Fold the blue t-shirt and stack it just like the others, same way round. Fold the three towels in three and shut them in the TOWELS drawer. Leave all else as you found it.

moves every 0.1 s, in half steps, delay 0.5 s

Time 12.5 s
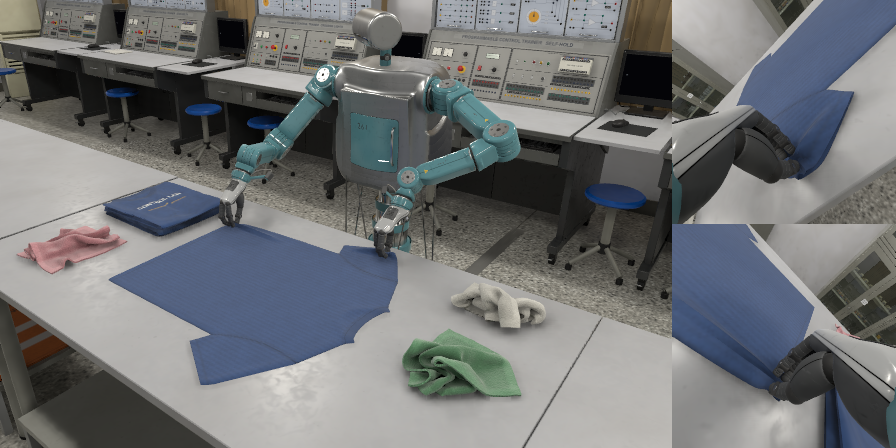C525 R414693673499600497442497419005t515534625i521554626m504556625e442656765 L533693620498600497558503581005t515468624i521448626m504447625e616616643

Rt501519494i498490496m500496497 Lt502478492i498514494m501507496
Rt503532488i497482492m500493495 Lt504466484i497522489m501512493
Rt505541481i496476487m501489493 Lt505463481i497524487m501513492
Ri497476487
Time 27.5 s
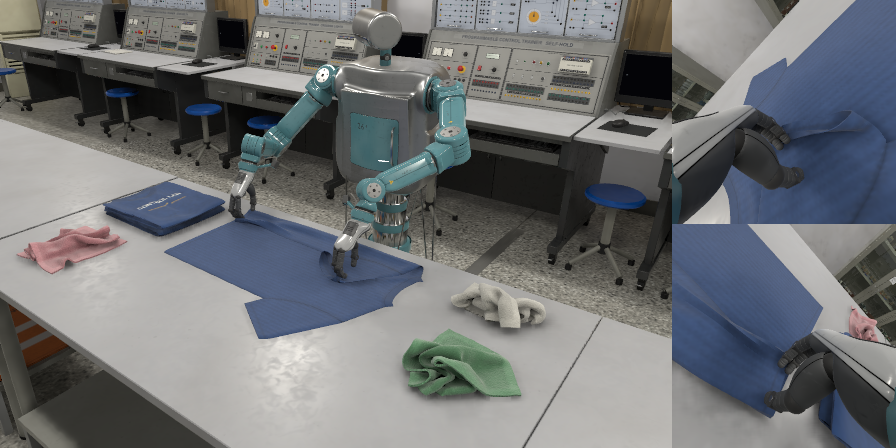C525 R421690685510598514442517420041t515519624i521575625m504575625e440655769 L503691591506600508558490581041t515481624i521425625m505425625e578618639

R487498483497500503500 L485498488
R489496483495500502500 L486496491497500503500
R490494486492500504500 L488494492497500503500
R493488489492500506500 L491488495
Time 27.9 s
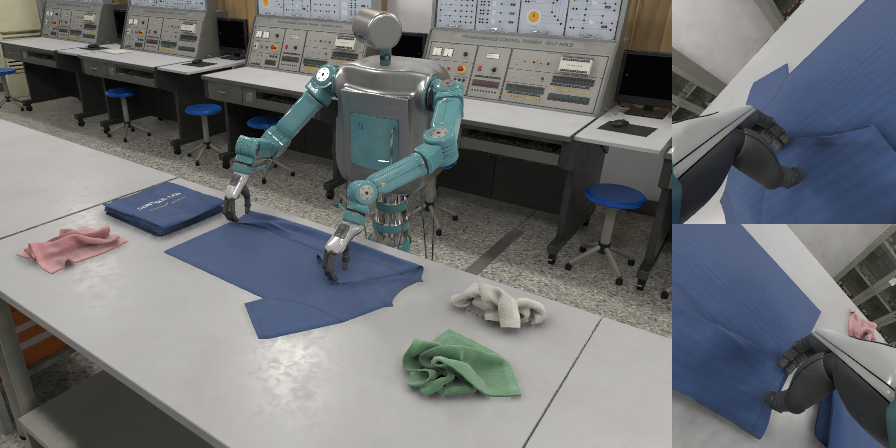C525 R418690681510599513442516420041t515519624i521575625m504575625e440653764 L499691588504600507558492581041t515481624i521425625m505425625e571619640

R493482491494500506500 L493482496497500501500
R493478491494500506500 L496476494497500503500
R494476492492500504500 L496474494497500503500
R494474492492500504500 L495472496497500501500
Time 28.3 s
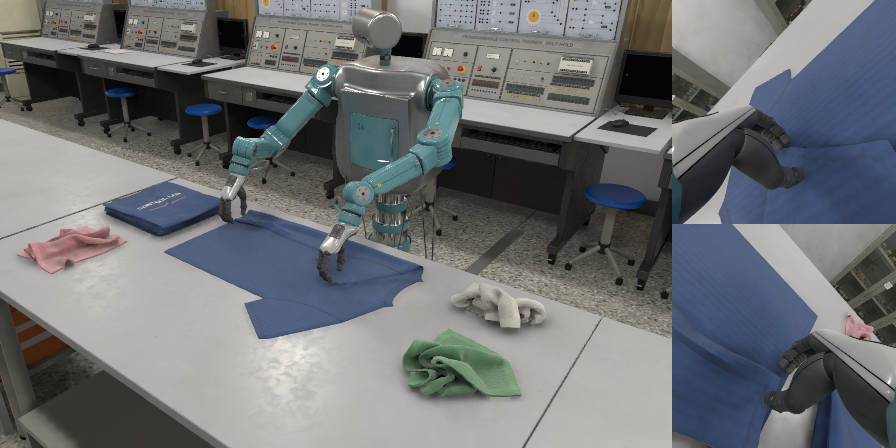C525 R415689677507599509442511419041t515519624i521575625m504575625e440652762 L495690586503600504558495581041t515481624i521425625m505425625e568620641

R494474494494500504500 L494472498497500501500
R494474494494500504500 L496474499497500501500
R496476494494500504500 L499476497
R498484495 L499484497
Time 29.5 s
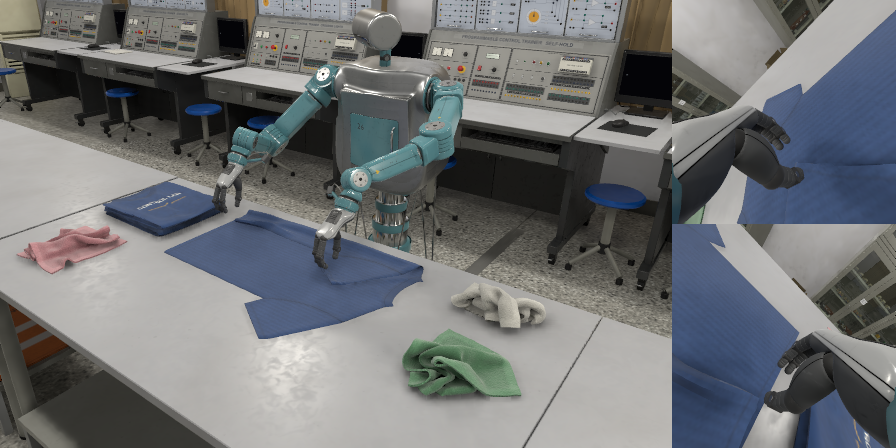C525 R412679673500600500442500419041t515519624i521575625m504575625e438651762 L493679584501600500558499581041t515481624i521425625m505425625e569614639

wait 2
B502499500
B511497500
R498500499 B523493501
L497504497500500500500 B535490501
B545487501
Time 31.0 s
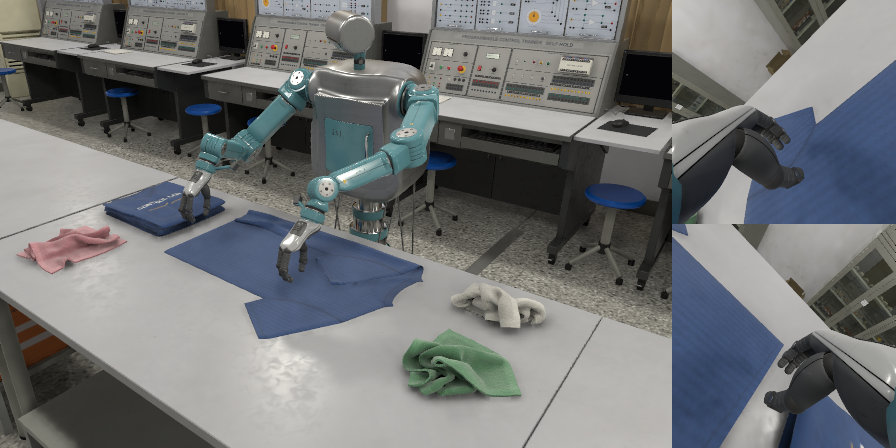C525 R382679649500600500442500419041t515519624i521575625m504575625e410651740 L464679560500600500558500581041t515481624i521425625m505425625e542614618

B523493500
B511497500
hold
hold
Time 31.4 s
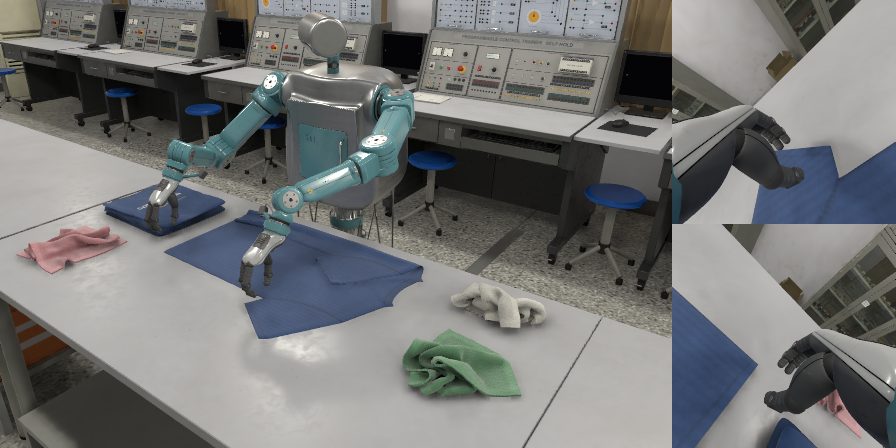C525 R366680635500600500442500418041t515519624i521575625m504575625e391651725 L447680547500600500558499582041t515481624i521425625m505425625e523614603

hold
hold
hold
hold
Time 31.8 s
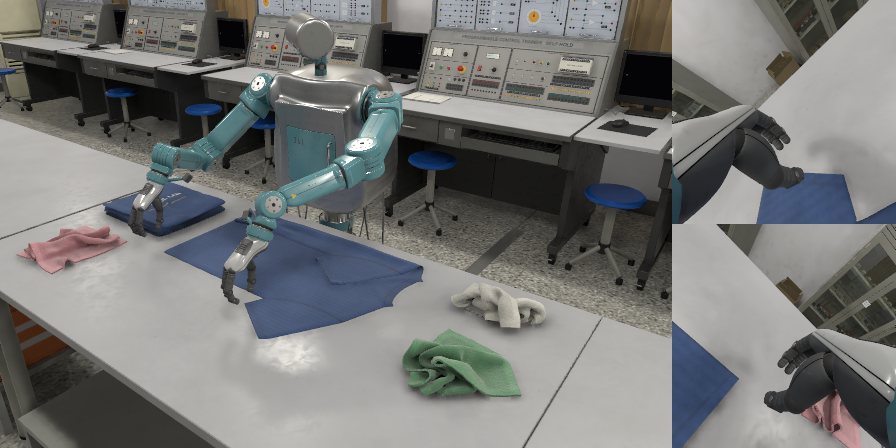C525 R361679631500600500442500418041t515519624i521575625m504575625e386651720 L442679543500600500558499582041t515481624i521425625m505425625e518614599

R502500501
R508502501 L506500494
R515502499 L515502486
R523502500 L522504480
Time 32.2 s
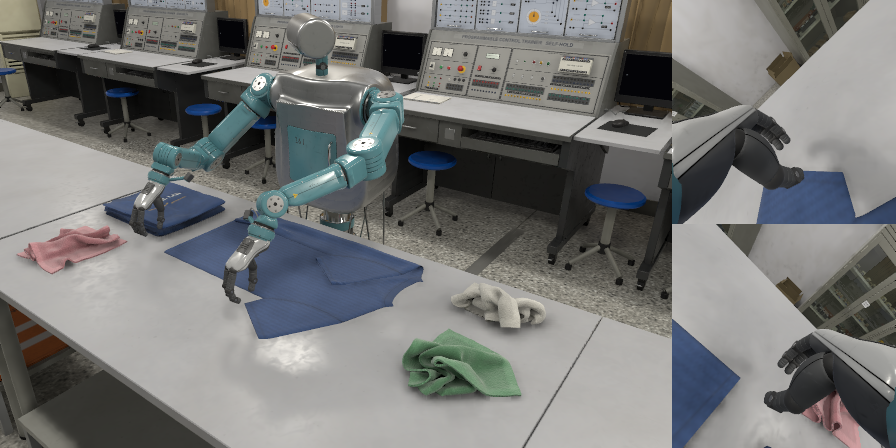C525 R361679631500600500442500418041t515519624i521575625m504575625e386651721 L443679543500600500558500582041t515481624i521425625m505425625e518614599

R530506500 L525504477
R534512499 L530508474497500501500
R537516498497500501500 L535514472
R539518499 L536520470497502501500
R537524498499502502500 L533522471
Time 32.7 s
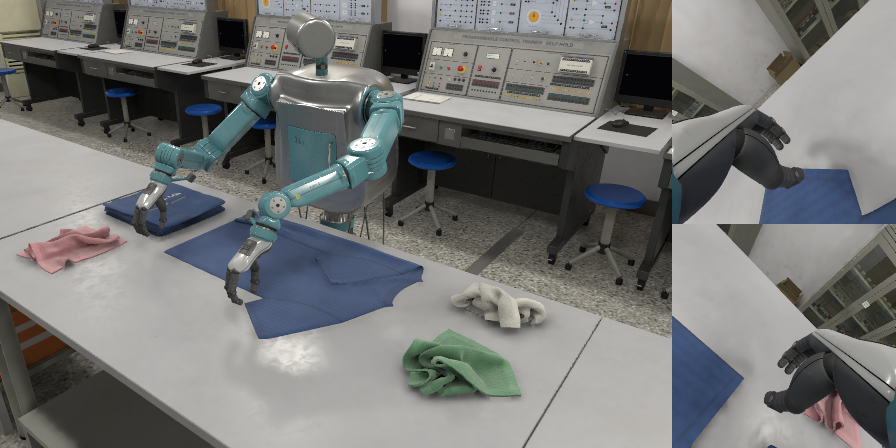C525 R364680631500600500442500418041t515519624i521575625m504575625e387652721 L445680540500600500558500582041t515481624i521425625m505425625e519615599

R529528495 L529526476
R525530496500500500500 L526528479
R518528496 L518530485499500502500
R513526498 L512530489
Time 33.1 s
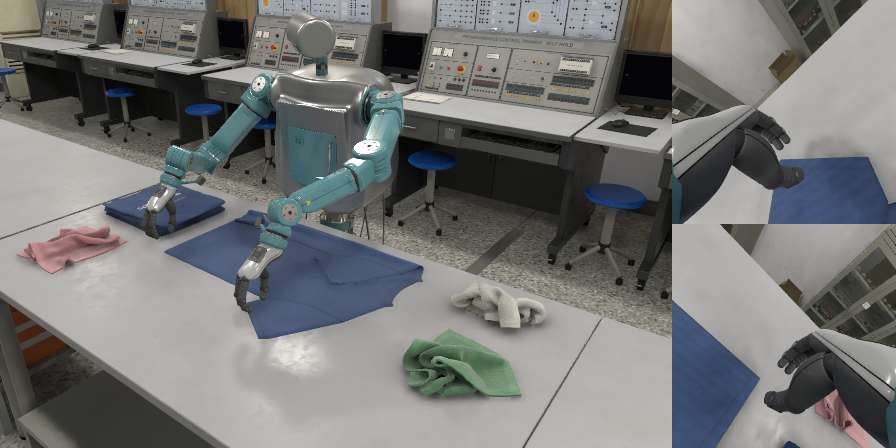C525 R372683631499600498442498418041t515519624i521575625m504575625e390655722 L453683534499600499558501581041t515481624i521425625m505425625e522617598

R509524499 L509526493
R507520498 L506522496498500499500
L503512497
hold
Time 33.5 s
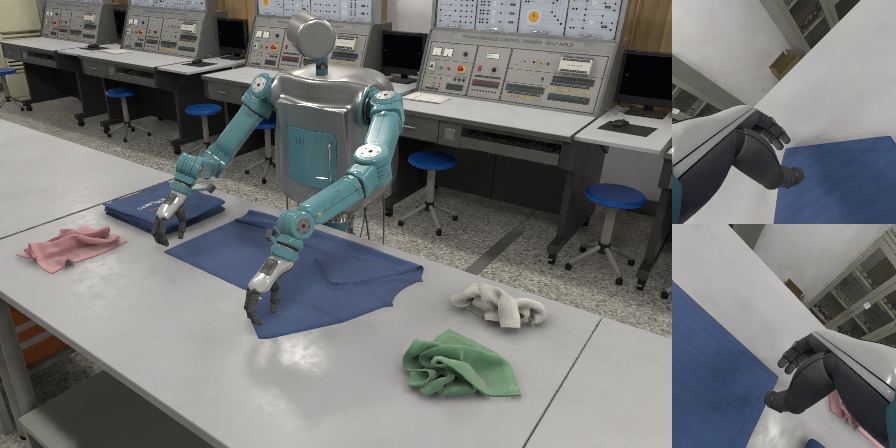C525 R377689630499600498442498419041t515519624i521575625m504575625e393658722 L458689530499600499558502581041t515481624i521425625m505425625e522621599

R500500500497500501500
hold
R500500500500500500500
hold
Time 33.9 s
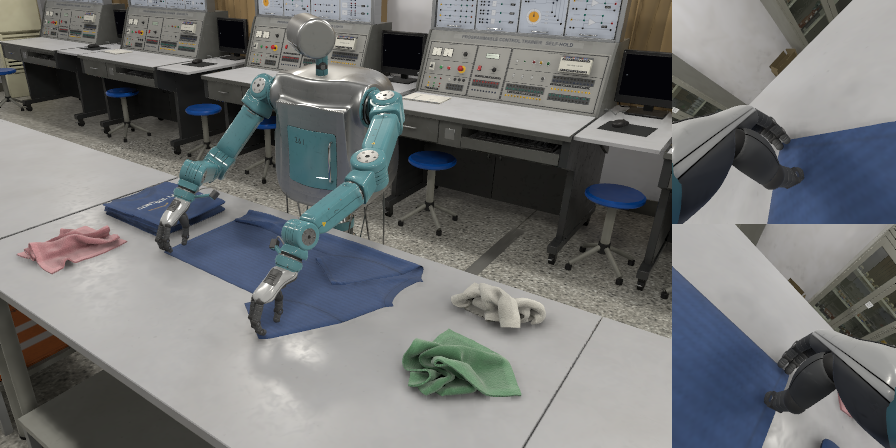C525 R378693630499600499442498419041t515519624i521575625m504575625e395660722 L459693529499600498558503581041t515481624i521425625m505425625e520623601

R500502500 L500502500
R500506500 L500504500
R500508500 L500506500
R500508500 L500508500
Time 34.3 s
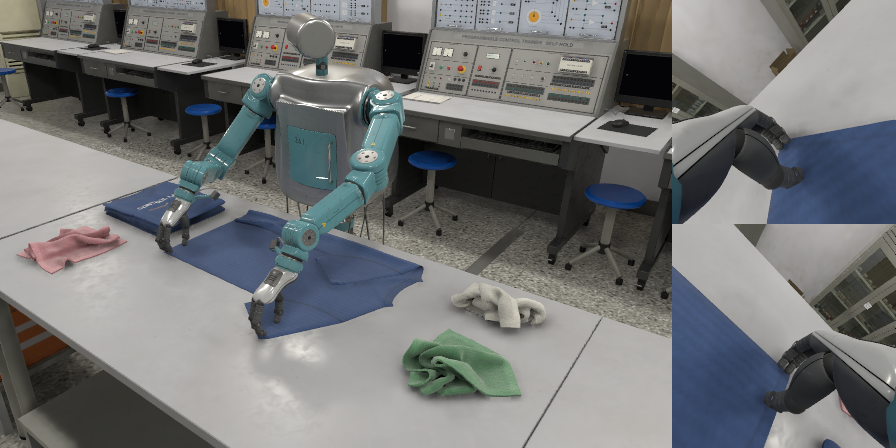C525 R378693630498600498442497419041t515519624i521575625m504575625e395660723 L459693529499600498558503581041t515481624i521425625m505425625e520623601

R500510500 L500508500
hold
hold
Rt500504500i500496500m500495500 Lt500496500i500504500m500505500
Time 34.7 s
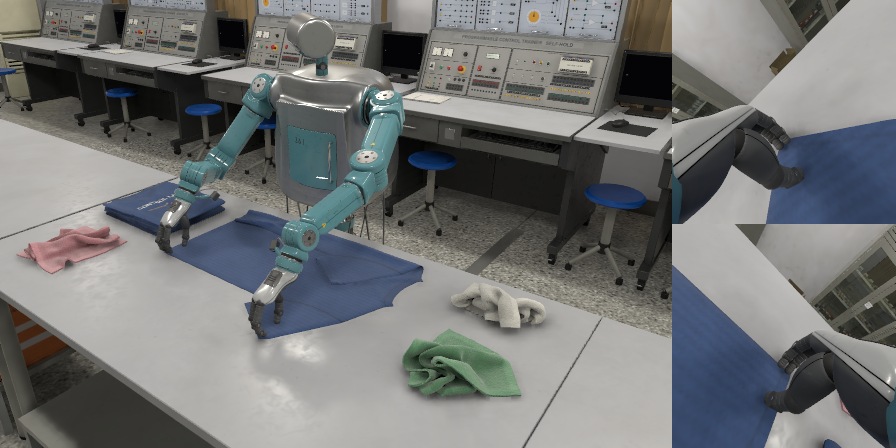C525 R378693630498600498442497419041t515519624i521575625m504575625e395660723 L459693529499600498558503581041t515481624i521425625m505425625e520624601

hold
Rm500495500 Li500504500m500505500
Rt500504500i500496500m500495500 L501508498t501496500i500504500m500505500
R498508499i500496500m500495500 Lt501496500i500504500m499505500
Rt501504500m500495500 Lt500496500i500504500m499505500
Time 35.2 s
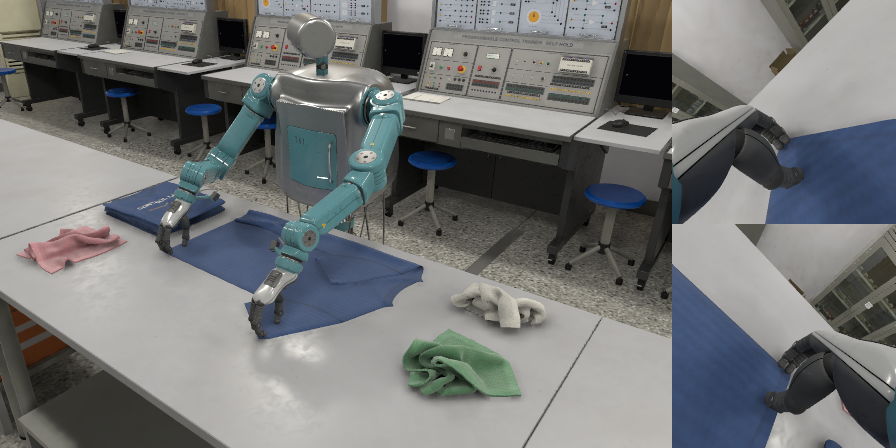C525 R378693630499600498442497419040t515519624i521574625m504574625e395660722 L459693529499600498558502581040t515481624i521426625m505426625e519624601

Rt501504500i500496500m500495500 Lt500495500i500504500m500505500
Rt500504500i500496500m500495500 Li500504500m500505500
Rt500504500m500495500 Lt501495500i500504500m500505500
Rt500505500i500496500m500495500 L501506498t501495500i500504500m500506500
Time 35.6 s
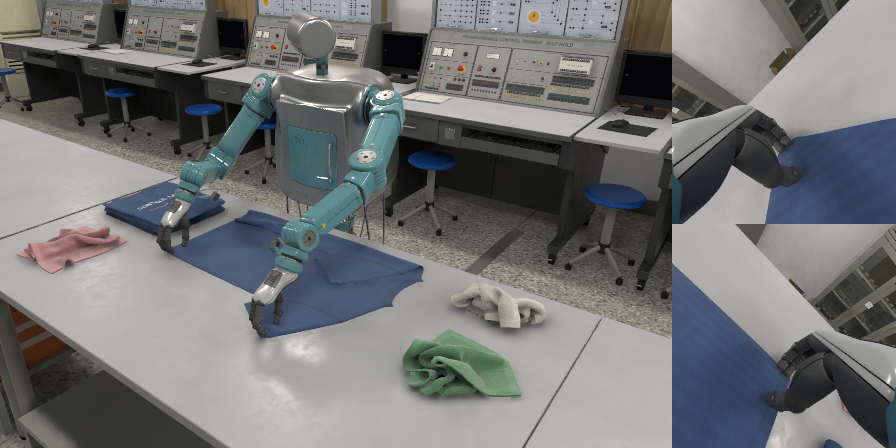C525 R379693630499600498442498419032t515521624i521569625m504567625e395660722 L459693529499600498558502581031t515478624i521431625m504433625e519624601

Ri500496500m500495500 Lt501494500i500504500m500506500
Rt500505500i500496500m500495500 Lt500494500i500504501m500506500
R499508502t500505500i500496500m500495500 L500508500t500494500i500504501m500506500
Rt500505500i500496500m500495500 Lt500494500i500505500m500506500
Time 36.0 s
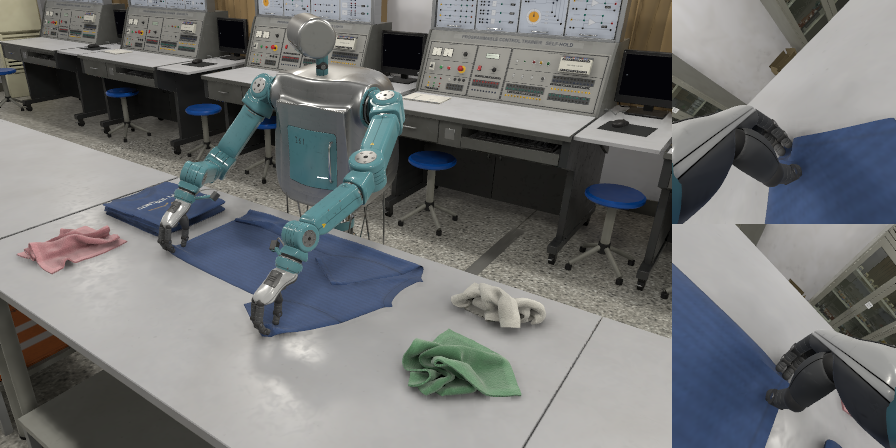C525 R378693630499600498442497419025t515523624i521565625m504562625e395660722 L459693529499600498558502581024t515475625i521435625m504438626e519624601

Rt500505500i500496500m500495500 Lt500493499i500507499m500506499
Rt500506500i500496500m500494500 Lt500493499i500507499m500506499
Rt500506500i500496500m500494499 Lt500493500i500506500
Rt500507500i500495500 Li500505500
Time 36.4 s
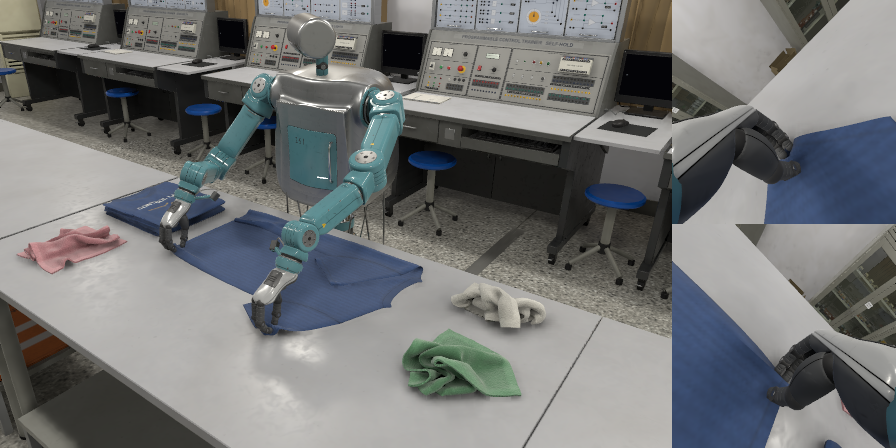C525 R378693630499600498442497419016t515527624i521561625m504556626e395660722 L459693529499600498558502581014t515471625i521440626m504445626e519624601

Rt500502499i500495500 Lt501494500i500505499
R498510499i500494499 Lt501490497i499506498m501504499
Ri500494499 Lt503477491i498515494m501508496
Rt500504499i500497499m500499499 Lt505465483i497523489m501512493
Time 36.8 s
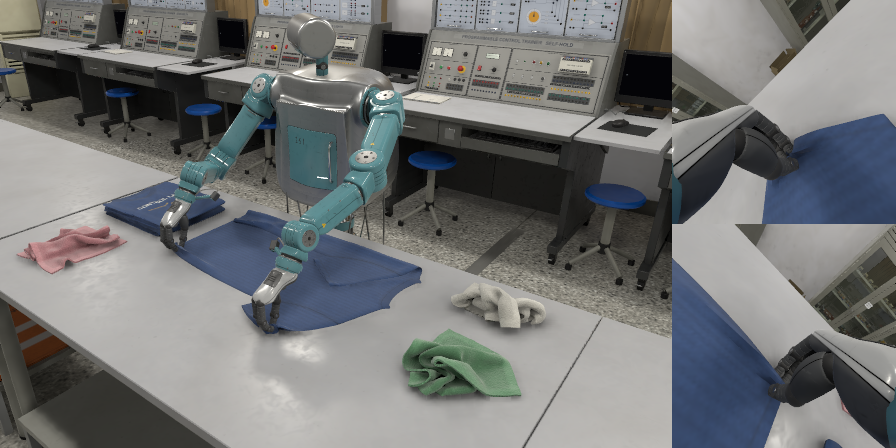C525 R379693630499600498442497419006t515532625i521556625m504550626e395660722 L459693529499600498558503581000t515465625i521448626m504452625e519624601

Rt502517495i499492496m500495497 L503508499t505462480i498524487m501513492
Rt503529489i498484492m501491495 Lt506462481
Rt505537483i497481489m501488493
Lm501512493
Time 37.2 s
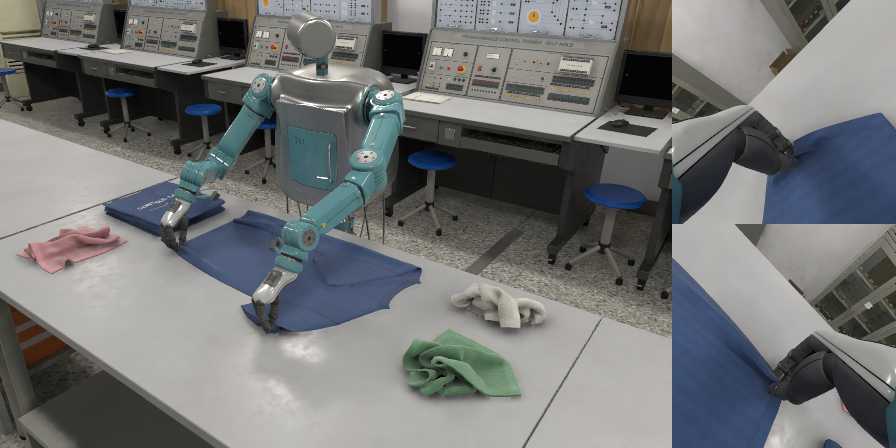C525 R378693630499600498442497419004t515531625i522551626m504548626e395660722 L459693529499600498558503581000t515463625i521450626m504452626e519624601

hold
Rt504534484 L501508498
hold
Rm500487493
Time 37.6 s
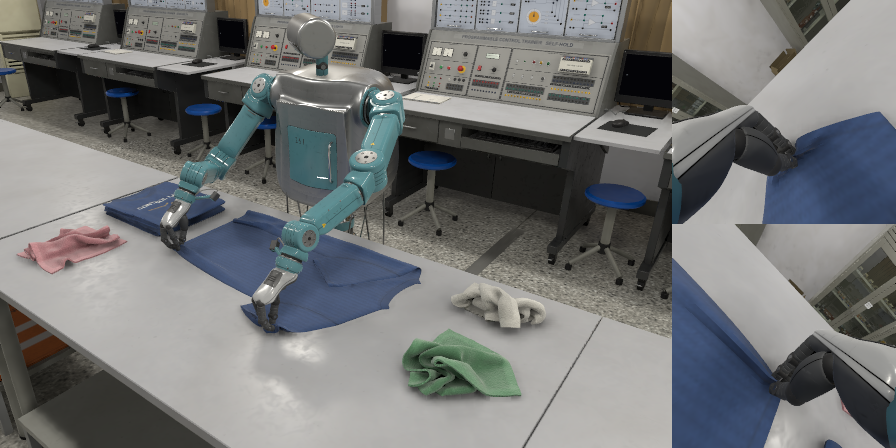C525 R378693630499600498442497419000t515535624i519549625m505548625e395660722 L459693529499600498558503581000t514462625i521450625m504453625e519624601

Ri497478488
hold
Rt504534484
Ri497477488 L502502501
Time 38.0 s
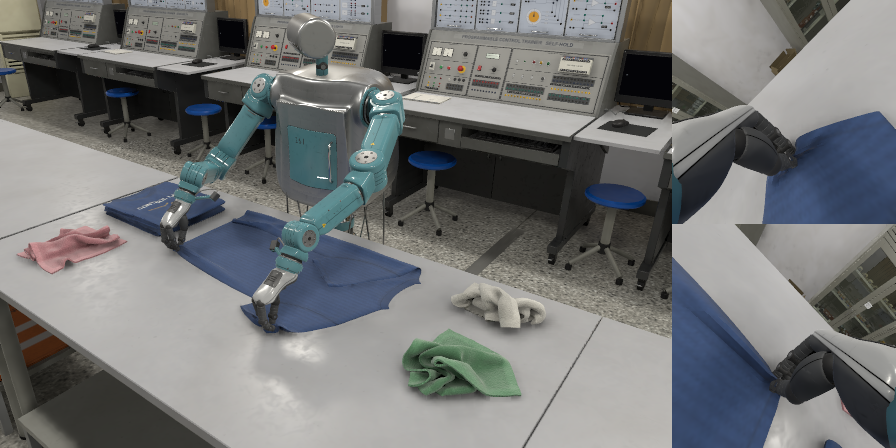C525 R378693630498600498442497419000t516536624i522550625m506549625e395660722 L459693529499600498558503581000t514462625i521450625m504453625e519624601

R499504502499500502500 L503492503499500502500
R501500503 L507480504
R502496505497500501500 L508472507497500501500
R502492505497500501500 L507470511497500501500
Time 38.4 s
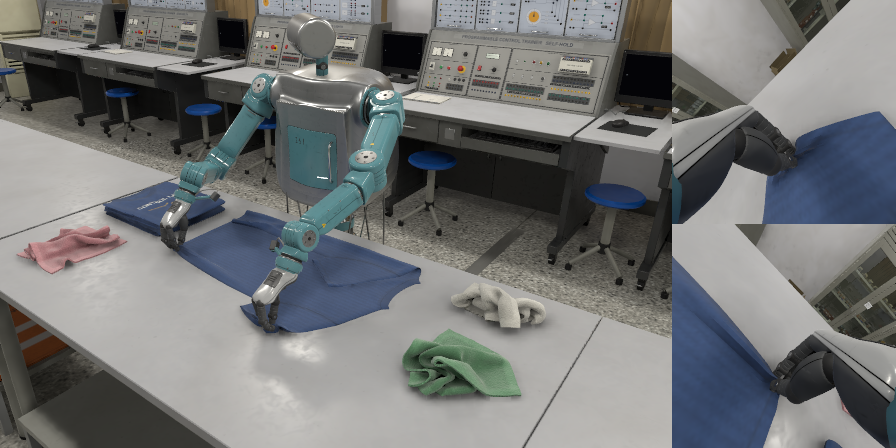C525 R378693630498600497442497419000t516536624i521550625m503547625e395660722 L459693529499600498558503581000t514462625i521450625m504453625e519624601

R502490505497500503500 L509468511
R502490505497500503500 L512466515499500502500
R502488505497500503500 L513464517497500503500
R504488506497500503500 L516460520497500503500
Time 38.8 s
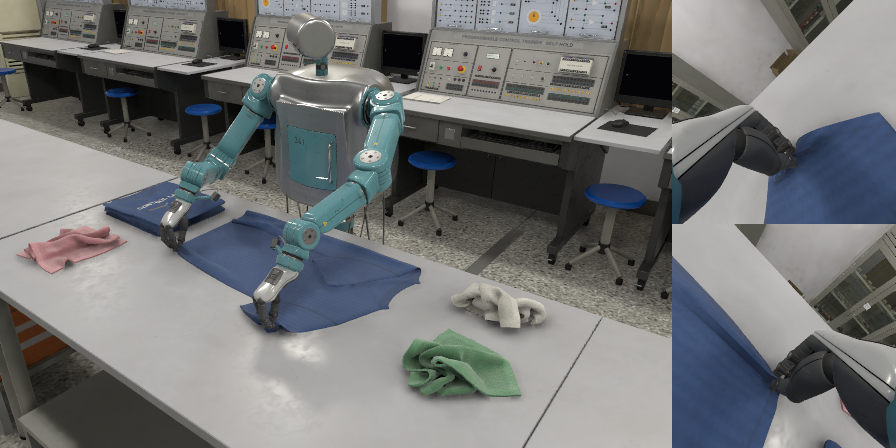C525 R379693630498600497442496419000t516537624i522551626m503546625e395660723 L460690530498600497558504581000t514462625i521450625m504454625e525621599

R507486509495500502500i497476487 L519458525497500503500
R509486511495500502500 L523456531
R509484511495500502500t504534483 L529454538497500501500e561472502
R511486512494500504500 L533454545497500503500e568472506
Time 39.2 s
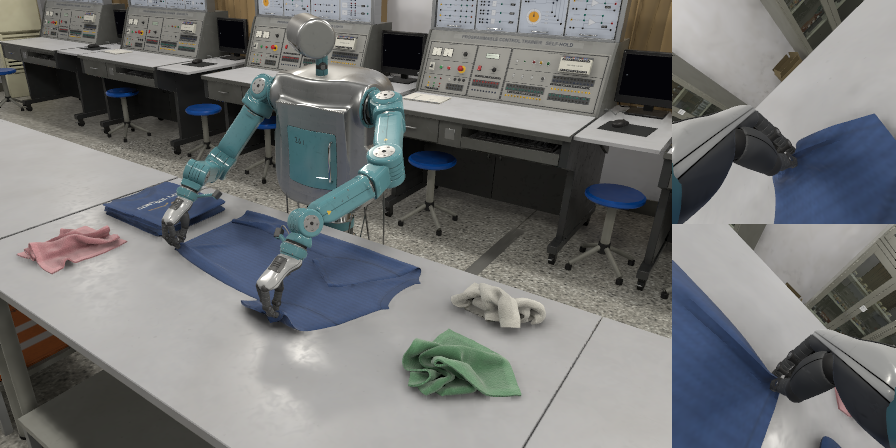C525 R379691631495600494442493419000t516537624i522551626m503546625e395661725 L462682533496600495558506581000t514462625i521450625m504454625e535617597

R511486517494500504500 L539458552497500503500
R512486519494500504500 L544462557497500503500
R514486520494502504500 L546464562497500503500
R516490520494500504500 L551474568497500503500
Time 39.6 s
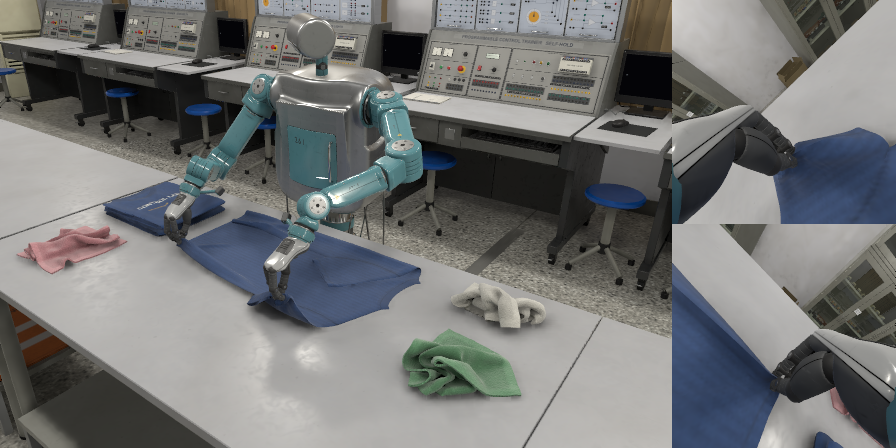C525 R381687633493599491442489419000t516538624i521551626m503546625e395662728 L467673539495600492558510581000t514462625i521450625m504454625e547613597

R516494520494500506500 L554484571495500502500
R516496522492500506500 L555492574495502502500
R517498523492500504500 L555496574497502503500
R516500522494500504500 L553504573497500503500
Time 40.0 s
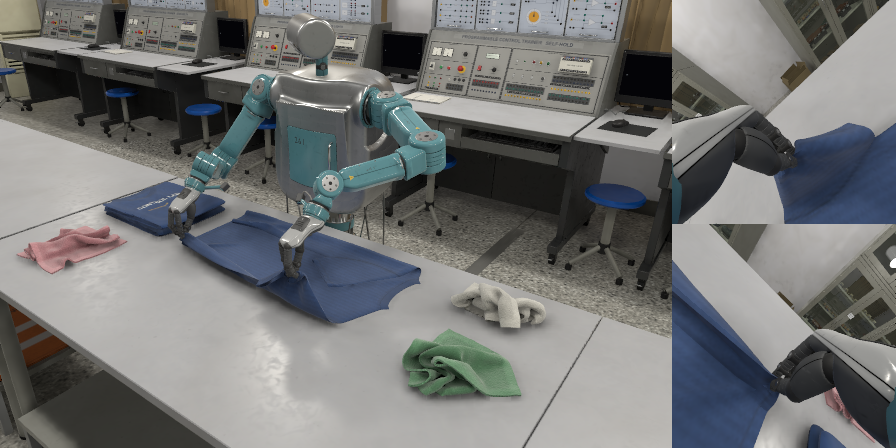C525 R383685636490599487443484420000t516538624i521551626m503546625e396663733 L475665549492599489557513581000t514462625i521450625m504454625e563609601

R516502520494500506500 L552516571497500503500
R514506520494500506500 L549526566497500503500
R514508520494500504500 L545530560497500503500
R513510517494500504500 L539536554497500503500
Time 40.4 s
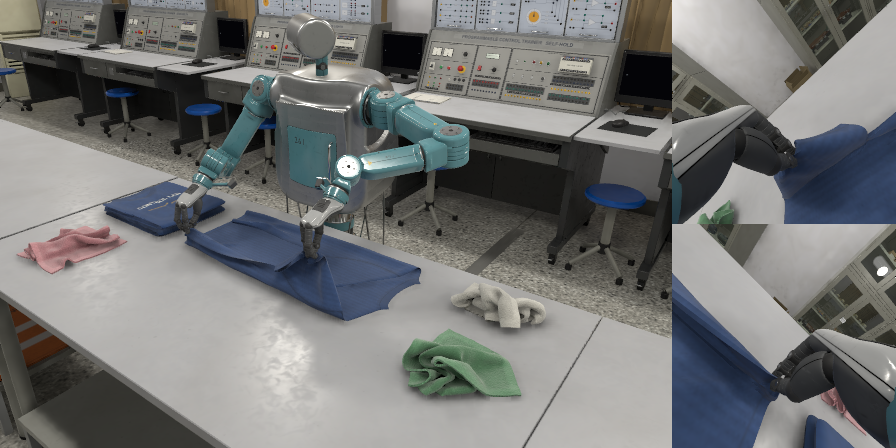C525 R387683641486597481443476421000t516538624i521551626m503546625e398665739 L488662566489598485557519580000t514462625i521450625m504454625e578607608

R510512514494500504500 L534540548497500503500
R509512511494500504500 L532542541497500503500
R509512511495500502500 L529542533497500501500
R507512509495500502500 L522540529497502501500
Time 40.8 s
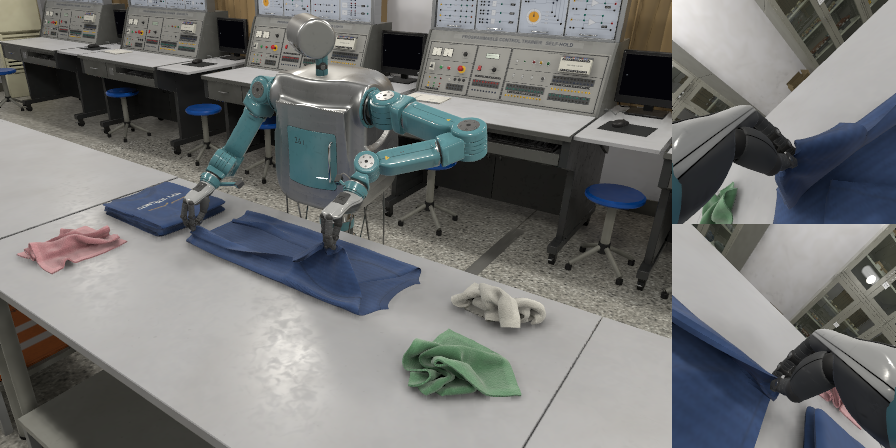C525 R389684645483596477444471422000t516538624i521551626m503546625e400666745 L497665579487597482556522579000t514462625i521450625m504454625e589606617

R506512506495500502500 L516538522497502501500
R504510506497500503500e502498513 L512536519497500501500
R502510505497500503500 L512534515497500501500
R502510505 L509530511497500501500
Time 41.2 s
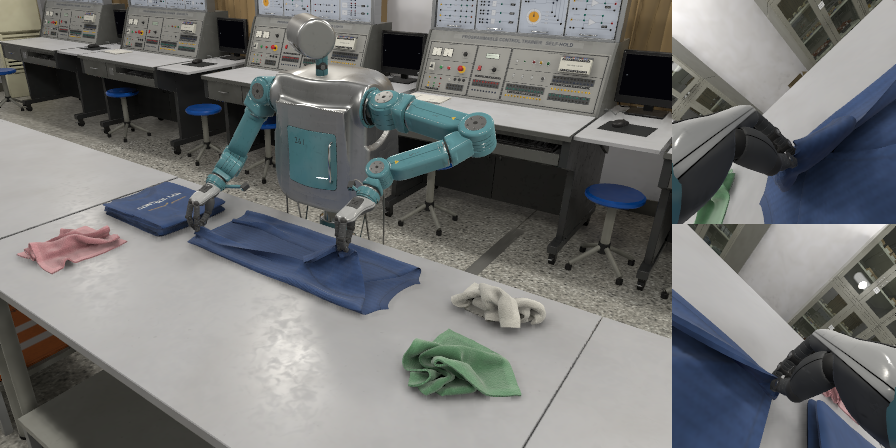C525 R392686647480594473445466424000t516538624i521551626m503546625e403667750 L505673588485597479556526579000t514462625i521450625m504454625e594605622

R502510505497500501500 L507530511497500501500
R501508503497500503500 L507528509
R502508501497500503500 L506528506497500501500
R502508501 L505520504
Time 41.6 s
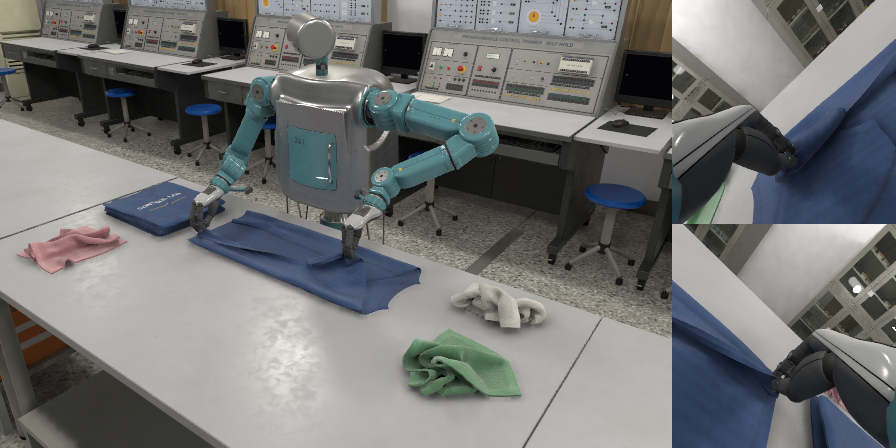C525 R393688649478593470446462425000t516538624i521551626m503546625e404667753 L508682593483596477556528578000t514462625i521450625m504454625e594607622

L501510503
hold
R500500500 L500500500
hold
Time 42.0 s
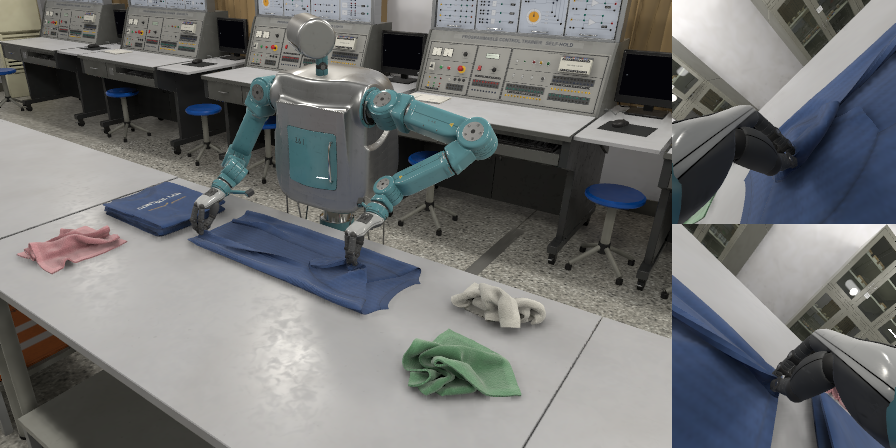C525 R393690649476592468447460425000t516538624i521551626m503546625e405667755 L510687595483595476556530578000t514462625i521450625m504454625e593609621

Rt503528487i498480490m502493495 Lt504469485i498519491m501507495
Rt501507497i500501499m500511501 Lt502492495i499498499m500489500
R501500503501500498500t499481501i500521501m500527502 L502500501502500501500t501520500i500473502m500473502
R501498503t499471501i500532500m499535501 L502500501503500499500t500531500i500468500m499465501
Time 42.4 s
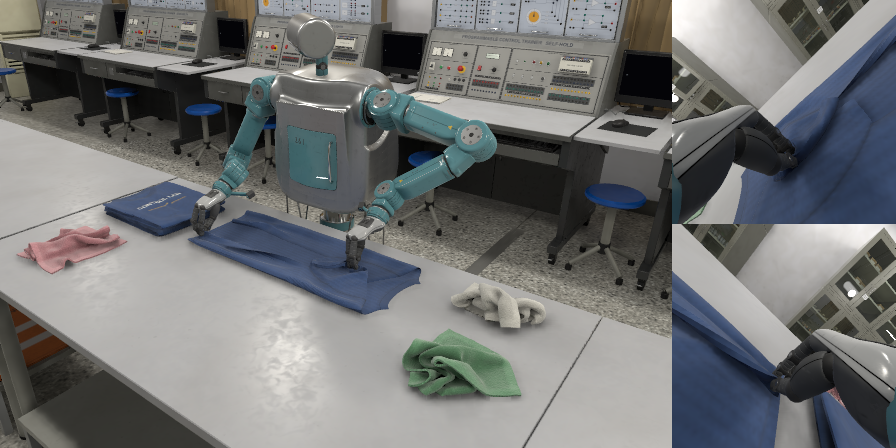C525 R393691650476592468447460426000t516538624i521551626m503546625e405667755 L510689595482595475556531577000t514462625i521451625m504454625e592610621

R501498503503500499500t499467500i499532498m500528499 L501498503t501532501m500473500
R501498503503500499500t500483499i500517498 L501498503503500499500t500517500i500485498m500485499
R503500503503500497500t500490499i500505499m500505499 L501498503503500499500t500505499
R503500503503500497500t500493500 L501498503503500497500
R502498505505500498500 L503496503503500497500t500499500
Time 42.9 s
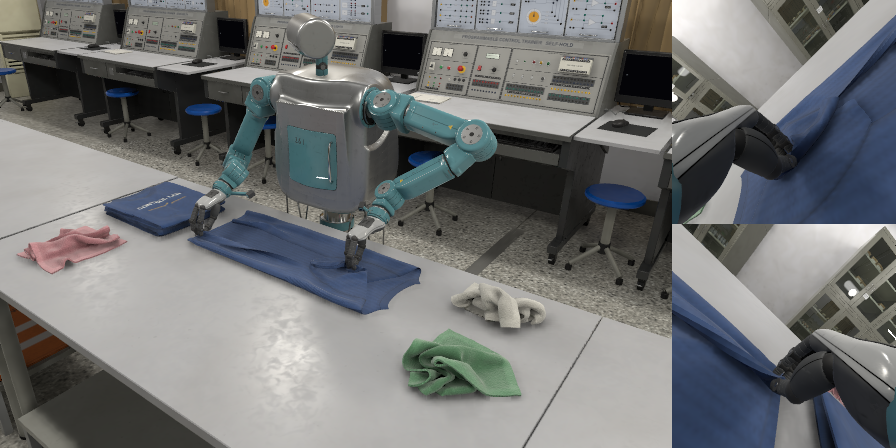C525 R394690650477592468446461425040t515520625i521574627m504576627e405667755 L510689596483596476556529578041t515481625i521425627m504425626e593609621

R504496506506500496500t499496500 L504494506505500498500
R504494506506500496500 L503492503505500498500
R502488505508500496500t499499500 L502488501505500498500
R501482503508500494500t500503500 L500482500503500497500
